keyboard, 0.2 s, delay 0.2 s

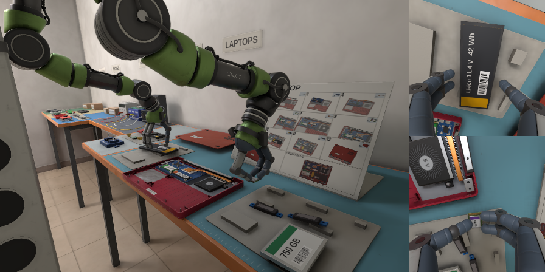R 113 253 537, 5 100 4, 82 -6 58, 12, tips 0 -16 129, 12 14 131, -12 14 131. L -208 246 926, -1 100 -2, 62 2 78, 79, tips 0 49 146, 12 -47 147, -12 -48 147. Base. Camera 1089, -1 24 97, 100 5 0

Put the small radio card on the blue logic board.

R> a34 w32 q1 j1 x12
